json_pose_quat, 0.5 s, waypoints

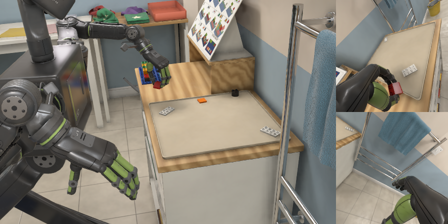R 240 -440 243, 0 0 -100, 100 0 0, 96, tips 15 -12 123, 21 106 124, 4 106 125, -13 107 122, -28 104 102. L 319 389 94, 0 -1 -100, -85 52 -1, 25, tips 15 -27 124, 24 -66 126, 7 -67 125, -10 -41 56, -21 -41 51. Base. Camera 391 -976 679, -3 88 -47, 100 0 -6
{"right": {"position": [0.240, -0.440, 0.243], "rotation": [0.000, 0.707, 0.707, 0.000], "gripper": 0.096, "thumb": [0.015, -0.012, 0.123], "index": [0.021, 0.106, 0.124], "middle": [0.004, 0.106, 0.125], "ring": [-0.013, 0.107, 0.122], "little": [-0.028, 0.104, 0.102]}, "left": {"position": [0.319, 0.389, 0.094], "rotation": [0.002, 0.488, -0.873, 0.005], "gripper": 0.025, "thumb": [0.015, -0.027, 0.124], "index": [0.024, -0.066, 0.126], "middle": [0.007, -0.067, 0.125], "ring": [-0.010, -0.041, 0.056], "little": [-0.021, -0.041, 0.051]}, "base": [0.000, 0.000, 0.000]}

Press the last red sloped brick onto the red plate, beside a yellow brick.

{"right": {"rotation": [0.000, 0.707, 0.707, -0.001]}, "left": {"position": [0.291, 0.504, 0.093], "rotation": [-0.001, 0.652, -0.758, 0.005], "gripper": 0.010, "thumb": [0.021, -0.068, 0.104], "index": [0.021, -0.043, 0.117], "middle": [0.006, -0.048, 0.116], "ring": [-0.010, -0.043, 0.055]}}
